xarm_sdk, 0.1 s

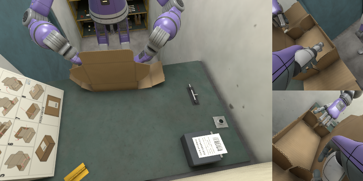R 492 -84 960, 22 -3 -97, 9 100 -2, 12, tips 17 28 107, 17 65 108, 6 44 68, -10 42 61. L 456 191 932, 1 21 -98, 0 98 21, 0, tips 64 -96 80, 24 -80 105, 5 -84 111, -13 -77 106. Base. Camera 979 122 1557, -53 2 -85, 8 100 -3
right.set_servo_cartesian([491.6, -83.7, 959.8, -179.1, 13.0, 175.2])
right.set_gripper_position(104)
right.move_thumb(17.3, 27.5, 106.5)
right.move_index(17.5, 64.5, 107.9)
right.move_middle(6.2, 43.9, 68.1)
right.move_ring(-10.0, 42.0, 61.1)
left.set_servo_cartesian([455.9, 190.7, 931.9, 167.7, 0.8, 180.0])
left.set_gripper_position(0)
left.move_thumb(64.5, -95.8, 80.0)
left.move_index(23.7, -80.2, 104.9)
left.move_middle(4.8, -84.5, 111.1)
left.move_ring(-13.4, -77.5, 105.8)
base.move(0.0, 0.0, 0.0)

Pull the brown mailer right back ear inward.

right.set_servo_cartesian([484.4, -95.4, 1003.9, -178.3, 11.9, 173.6])
right.set_gripper_position(92)
right.move_thumb(17.4, 28.7, 106.3)
right.move_index(17.1, 64.5, 107.8)
right.move_middle(6.2, 43.9, 73.6)
right.move_ring(-10.0, 41.0, 64.8)
left.set_servo_cartesian([457.2, 193.0, 921.8, 166.1, 0.0, 180.5])
left.move_thumb(64.3, -96.5, 79.1)
left.move_index(23.6, -82.1, 105.9)
left.move_middle(3.7, -85.6, 113.2)
left.move_ring(-15.4, -85.5, 107.8)
base.move(-0.1, 0.0, 0.0)
